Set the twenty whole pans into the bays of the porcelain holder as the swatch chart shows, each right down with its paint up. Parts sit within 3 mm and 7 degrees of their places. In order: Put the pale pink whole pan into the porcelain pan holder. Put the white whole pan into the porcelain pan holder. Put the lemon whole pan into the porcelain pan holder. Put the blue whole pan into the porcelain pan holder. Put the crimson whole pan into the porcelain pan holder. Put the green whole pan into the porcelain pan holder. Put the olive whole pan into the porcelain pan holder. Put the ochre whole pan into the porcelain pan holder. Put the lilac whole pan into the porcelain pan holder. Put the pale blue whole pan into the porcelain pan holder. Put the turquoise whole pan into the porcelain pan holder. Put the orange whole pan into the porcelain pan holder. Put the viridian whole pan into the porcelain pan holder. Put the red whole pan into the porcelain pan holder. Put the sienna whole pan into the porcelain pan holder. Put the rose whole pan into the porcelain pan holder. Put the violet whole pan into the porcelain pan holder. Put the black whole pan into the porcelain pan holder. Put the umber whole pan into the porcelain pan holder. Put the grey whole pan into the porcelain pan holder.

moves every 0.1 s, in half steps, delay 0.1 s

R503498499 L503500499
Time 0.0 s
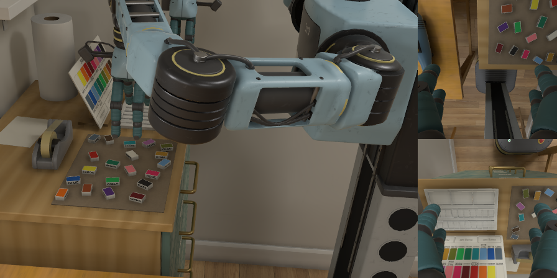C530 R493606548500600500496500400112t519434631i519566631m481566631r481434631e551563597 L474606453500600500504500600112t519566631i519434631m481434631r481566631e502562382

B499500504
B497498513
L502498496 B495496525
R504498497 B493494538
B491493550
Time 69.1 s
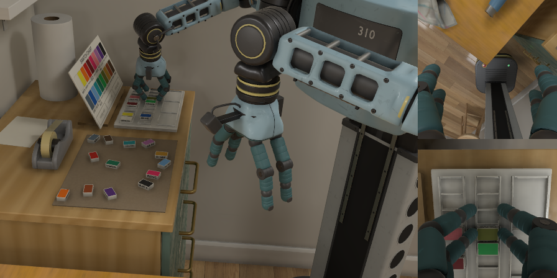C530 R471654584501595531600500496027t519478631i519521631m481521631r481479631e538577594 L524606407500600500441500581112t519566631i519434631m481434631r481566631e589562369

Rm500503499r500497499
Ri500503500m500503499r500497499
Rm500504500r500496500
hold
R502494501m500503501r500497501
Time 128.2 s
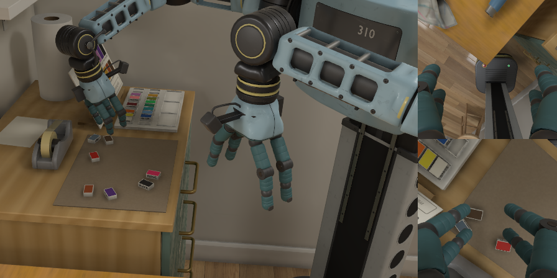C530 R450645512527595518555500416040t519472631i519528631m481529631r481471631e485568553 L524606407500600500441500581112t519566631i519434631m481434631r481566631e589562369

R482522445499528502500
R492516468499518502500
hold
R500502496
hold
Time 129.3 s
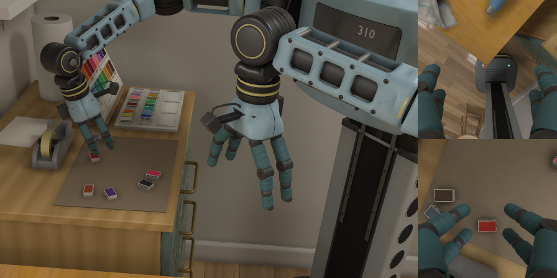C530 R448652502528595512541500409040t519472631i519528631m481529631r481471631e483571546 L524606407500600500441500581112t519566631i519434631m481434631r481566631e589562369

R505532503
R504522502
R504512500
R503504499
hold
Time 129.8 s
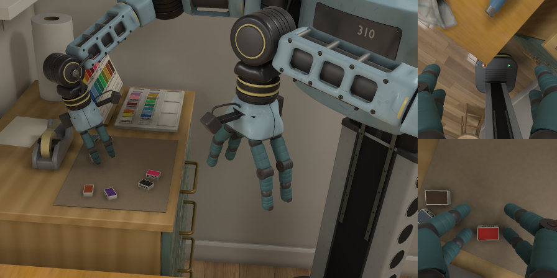C530 R448657503528595512541500409040t519472631i519528631m481529631r481471631e483573545 L524606407500600500441500581112t519566631i519434631m481434631r481566631e589562369

Rt500505500i500495500m500494500r500505500
Rm500490500r500510500
Rt500505500m500495500
Rt500505500i500495500m500495500r500504500
Rt500505500i500496500m500501500r500499500
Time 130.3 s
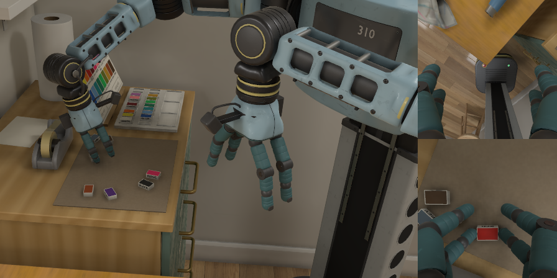C530 R448657503528595512541500409029t519478631i519523631m481523631r481479631e483573545 L524606407500600500441500581112t519566631i519434631m481434631r481566631e589562369

Ri500496500m500499500
Rt500502499i500497499m500495499r500505499
Rt500504498i500492497m500489497r500511497
R504496502t500509496i500486495m500482494r500519494
R504478502500496500500i500487495r500518494
R505456507500492500500t500506498i500491497
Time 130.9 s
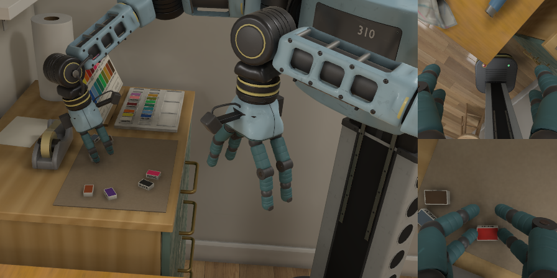C530 R448657503528595512541500409009t519487628i519512628m481521631r481480631e483572546 L524606407500600500441500581112t519566631i519434631m481434631r481566631e589562369

R506434526500480500500t500500501i500499500m500487496r500513496
R512424550500468500500t500494503i500508504m500494499r500505499
R516430572500460500500t500490503i500513505m500499500r500500501
R519440587502456501500i500512504m500499500
R521456597502454501500t500495501
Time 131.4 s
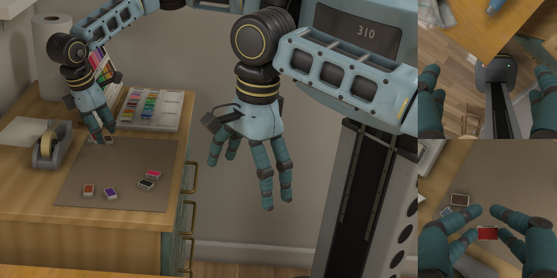C530 R449644511525595517557500418016t519483630i519515630m481522631r481478632e487568557 L524606407500600500441500581112t519566631i519434631m481434631r481566631e589562369

R521468600502452501500t500498501r500502499
R520478602501452498500
R520484602501452498500
R521488604503454499500m500498499
R520494606502454501500r500503499
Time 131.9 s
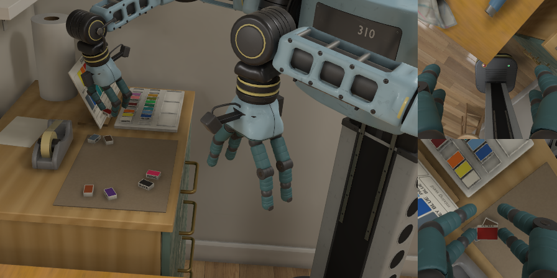C530 R453638532518595524581500441024t519479631i519520631m481522631r481478631e498569573 L524606407500600500441500581112t519566631i519434631m481434631r481566631e589562369

R520500606502454501500m500497499
R520510606502452501500e573528555
R521522604502452501500r500503499e571532549
R521534600502454501500
R518546589503456499500m500496499
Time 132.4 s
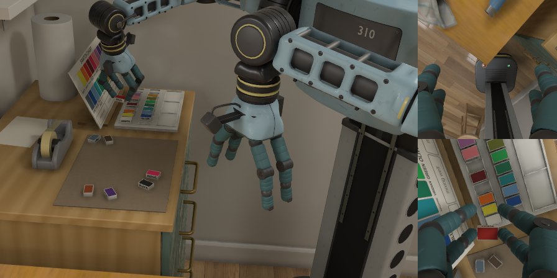C530 R456640554508595529596501471024t519479631i519520631m481522631r481479631e513575585 L524606407500600500441500581112t519566631i519434631m481434631r481566631e589563369

R514552576503460499500r500504499
R511550551502468501500
R506544531500476500500
R504528514
Rm500495499
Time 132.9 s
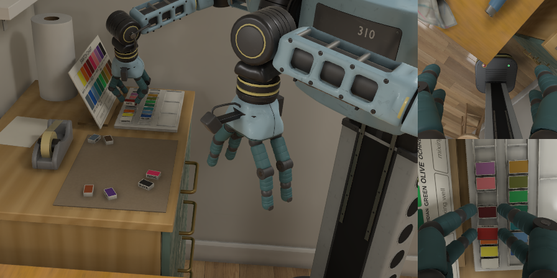C530 R457650567501595530600500495024t519479631i519520631m481522631r481479631e520576588 L524606407500600500441500581112t519566631i519434631m481434631r481566631e589563369

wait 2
Rr500505499
hold
R503500499
R503502499502500501500m500495499
R503506499
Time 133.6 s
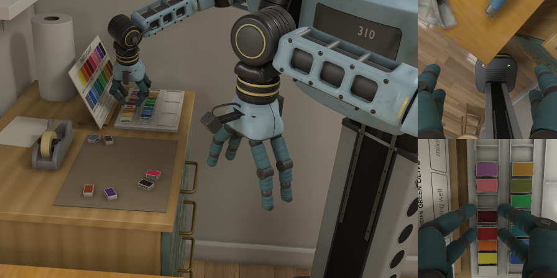C530 R458652567501595531600500497024t519479631i519520631m481521631r481479631e520576588 L524606407500600500441500581112t519566631i519434631m481434631r481566631e589563369

R503510499m500494499r500505499
R503512499
R503512499r500506499
R503508499
R503504499
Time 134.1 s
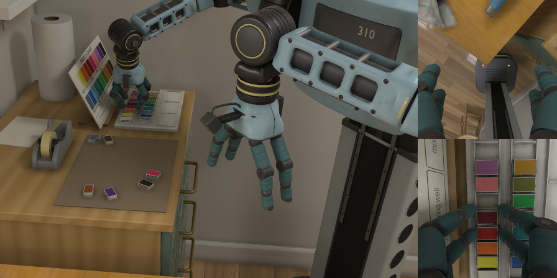C530 R458654567501595531600500497024t519479631i519520631m481521631r481479631e519576588 L524606407500600500441500581112t519566631i519434631m481434631r481566631e589563369

hold
R502500501m500494499
hold
Rr500507499
Rt500494500i500506500m500500499r500501499
Rt500493500i500507500m500502499r500498499
Rm500503499r500497499
Rm500503499r500496499
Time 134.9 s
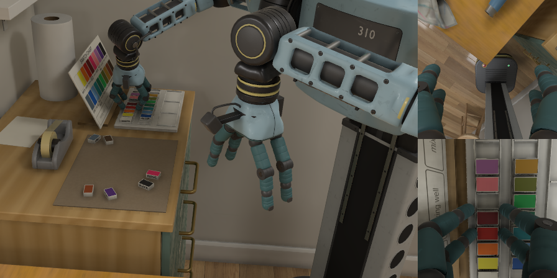C530 R458654567501595531600500497035t519474631i519525631m481523631r481478631e519576588 L524606407500600500441500581112t519566631i519434631m481434631r481566631e589563369

Rm500504500r500496500
Ri500501500r500496500
R503496499
R503490499
R503478499m500501500
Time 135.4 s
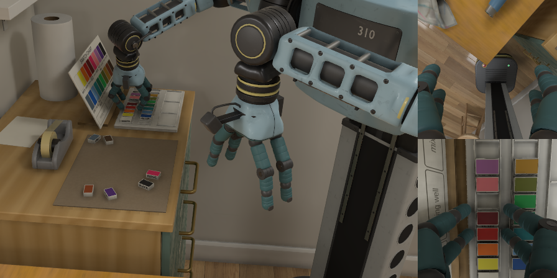C530 R458654567501595531600500497038t519473631i519527631m481527631r481473631e519575588 L524606407500600500441500581112t519566631i519434631m481434631r481566631e589563369

R503462495500504500500
R503446486500510500500t500499500i500501500m500502500r500499500e502504501
R502436462500522500500e486504492
R500434436500534500500
R498444415500542500500
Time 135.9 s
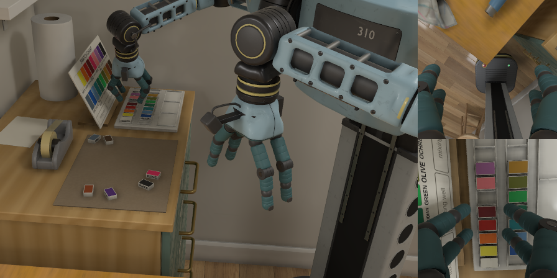C530 R458645564503595531599500489040t519472631i519528631m481528631r481472631e518576587 L524606407500600500441500581112t519566631i519434631m481434631r481566631e589562369

R496458405500546500500
R496474401500546500500
R497484399500548500500
R498492394498548499500
R497498387498548499500
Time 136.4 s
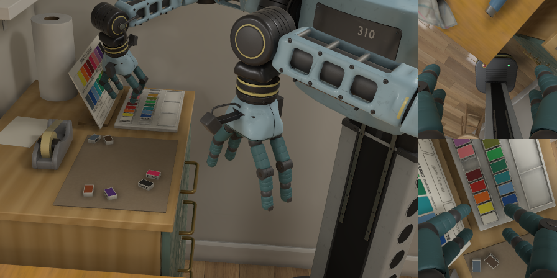C530 R457639544512595529591501458040t519472631i519528631m481528631r481472631e504571578 L524606407500600500441500581112t519566631i519434631m481434631r481566631e589562369

R495504382498548499500
R494508375498548499500
R492512371498548499500
R492514366498548499500
R492514366499548502500e444488397
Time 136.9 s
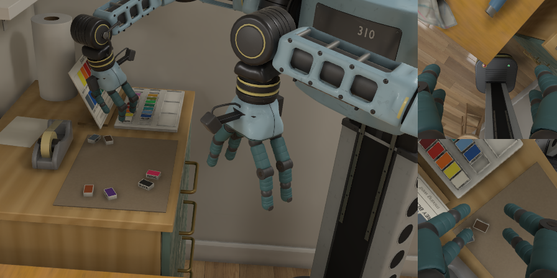C530 R455640519522595523572500430040t519472631i519528631m481528631r481472631e490567562 L524606407500600500441500581112t519566631i519434631m481434631r481566631e589562369

R492514366499548502500e453492398
R491516368499548502500e459498394
R491518368497548501500
R491520368497548501500
R492520371496546503500
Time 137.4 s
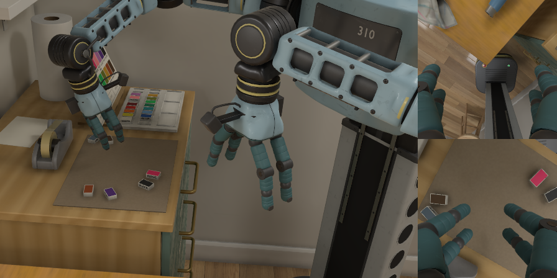C530 R453644492528595515544501410040t519472631i519528631m481528631r481472631e481567540 L524606407500600500441500581112t519566631i519434631m481434631r481566631e589562369

R491520382497544501500
R492520396496540503500
R495520425499534502500
R497518451499526502500
R498510474
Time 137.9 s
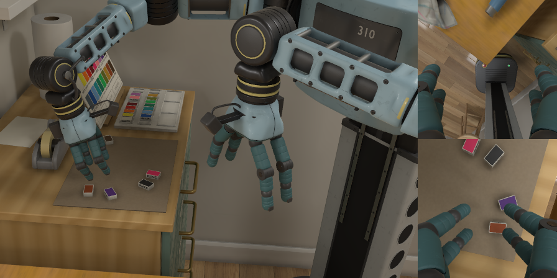C530 R452648470531595506517501401040t519472631i519528631m481528631r481472631e480571524 L524606406500600500441500581112t519566631i519434631m481434631r481566631e589562369

hold
hold
hold
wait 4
R503500504
hold
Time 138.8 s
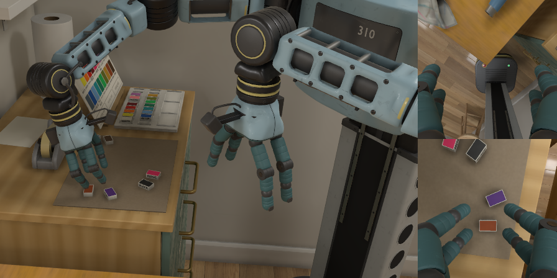C530 R451649468531595504512500401040t519472631i519528631m481528631r481472631e480572523 L524606407500600500441500581112t519566631i519434631m481434631r481566631e589562369

hold
hold
hold
R505508498499502502500
R506518497
R508530498
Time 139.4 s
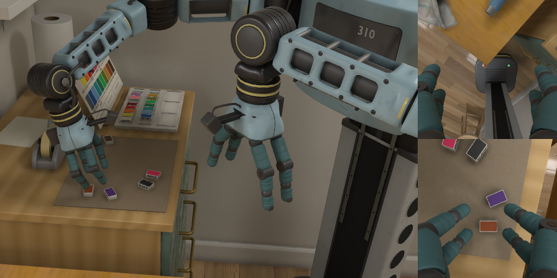C530 R452651468530595504512500401040t519472631i519528631m481528631r481472631e480572523 L524606407500600500441500581112t519566631i519434631m481434631r481566631e589562369

R505534498
R504530500
R503522499
R502512501
hold
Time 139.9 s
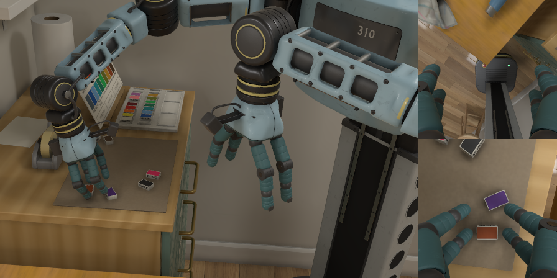C530 R452657467530595503511500401040t519472631i519528631m481528631r481472631e480575521 L524606407500600500441500581112t519566631i519434631m481434631r481566631e589562369

R504500502
Rt500505500i500495500m500495500r500505500
Rm500490500r500509500
Rt500505500m500495500r500504500
Rt500505500i500495500m500496500r500504500
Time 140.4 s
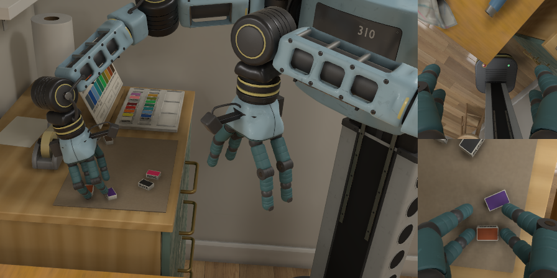C530 R452657467530595503511500401031t519476631i519524631m481522631r481478631e480575522 L524606407500600500441500581112t519566631i519434631m481434631r481566631e589562369

Rt500505500i500495500m500501500r500499500
Rt500501500i500499500m500499500r500500501
Rt500502499i500496499m500494499r500505499
Rt500507498i500489497m500486497r500513497
Rt500511496i500484494m500482494r500518494
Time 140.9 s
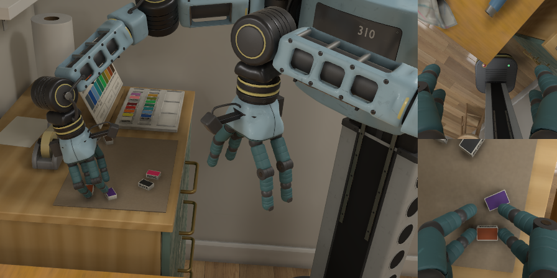C530 R452657467530595503511500401020t519482630i519518630m481520631r481478631e480575522 L524606407500600500441500581112t519566631i519434631m481434631r481566631e589562369

Ri500487495m500483494
R502496501t500495502i500506502m500499500r500502500
R504482505500498500500r500503500
R506466514500492500500t500491503i500513504m500501500r500501500
R511460547500482500500i500507502m500499500r500502500
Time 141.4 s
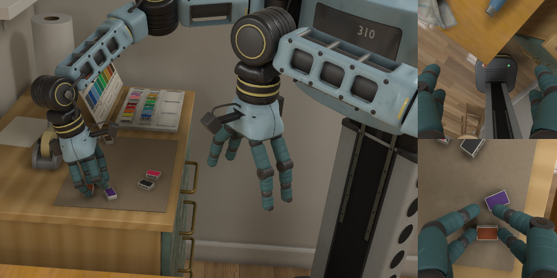C530 R452655468530595504513500401019t519482631i519517630m481521631r481478631e480574523 L524606406500600500441500581112t519566631i519434631m481434631r481566631e589562369

R517460582500472500500
R523468614500464500500r500503500
R525472631501460498500
R527478641501458498500m500497499r500503499
R527480644501458498500
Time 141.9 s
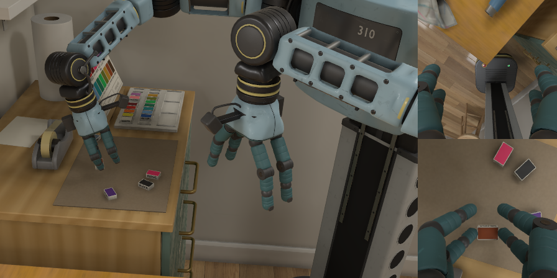C530 R456648489528595510535500407024t519480631i519520631m481522632r481479632e482569543 L524606407500600500441500581112t519566631i519434631m481434631r481566631e589562369

R529482645501458498500
R527482644501458498500m500497499
R528484647503458499500r500503499
R526486646503458499500m500496499
R526486646502456501500
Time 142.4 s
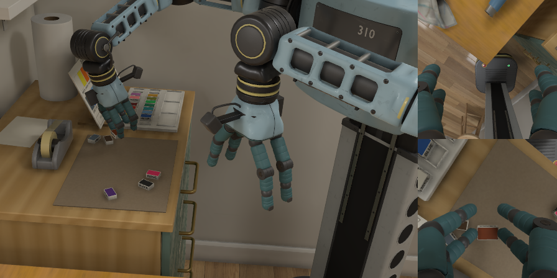C530 R460645519524595518561500421024t519480631i519520631m481522631r481479631e493569567 L524606407500600500441500581112t519566631i519434631m481434631r481566631e589562369

R527486644503456499500
R526486646503456499500e594526582
R526486646503456499500e600534576
R526488646503454499500m500496499r500504499
R527490644503452499500m500495499
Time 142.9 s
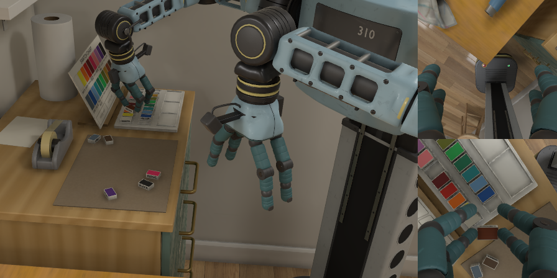C530 R465642549517596524583500444024t519480631i519520631m481522631r481479631e513574585 L524606407500600500441500581112t519566631i519434631m481434631r481566631e589563369

R526492643503450499500
R524494642502450501500
R524500642502450501500e604514531
R524506642504450502500r500504498
R522524632504454502500
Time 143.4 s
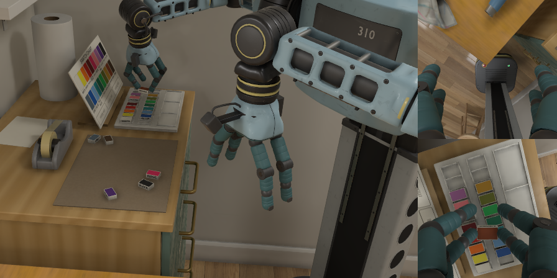C530 R469642578507596528597500475024t519480631i519520631m481521631r481479631e535578593 L524606407500600500441500581112t519566631i519434631m481434631r481566631e589562369

R521538618504460502500r500505498
R516548585502470501500
R510548553503478499500m500495498r500505499e521502502
R506534526
R503518511502494501500
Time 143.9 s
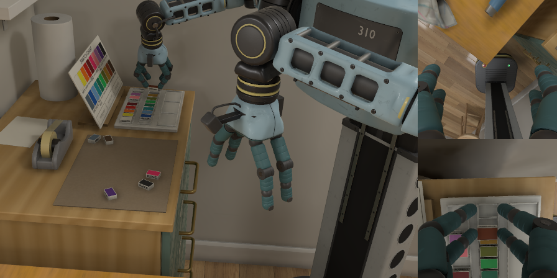C530 R471650594502595530600500496024t519480631i519520631m481521631r481479631e543578594 L524606407500600500441500581112t519566631i519434631m481434631r481566631e589563369

hold
Rm500495499
hold
hold
Rr500506499
